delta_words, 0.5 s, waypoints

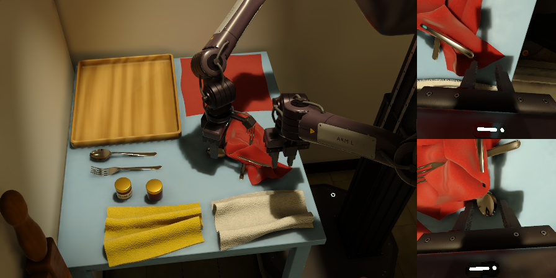R 27 1002 847, 0 100 1, -37 1 -93, 47. L 199 991 784, 0 100 0, 99 0 14, 32. Base. Camera 1039, 0 75 66, 100 0 0

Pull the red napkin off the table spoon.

R down 18 tipaway 0 L right 1 down 28 away 4 cw 1 B500500500
